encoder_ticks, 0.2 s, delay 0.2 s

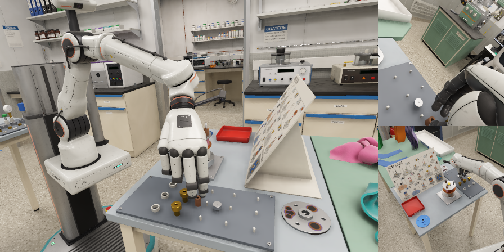R joints -11 25 86 -60 64 62, 748 16 55, 3 -4 -100, 67 -74 5, 16, tips 21 48 176, 33 85 178, 9 85 178, -14 57 94, -30 56 85. Torso joints 378. Base. Camera 1050 -327 373, -64 70 -33, 75 65 -7
1924,2331,3021,1367,2775,2754,16,21,48,176,33,85,178,9,85,178,-14,57,94,-30,56,85,378,0,0,2048

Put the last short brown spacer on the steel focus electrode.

1923,2344,3043,1359,2745,2795,16,21,48,176,33,85,178,9,85,178,-14,57,94,-29,55,84,378,0,0,2048
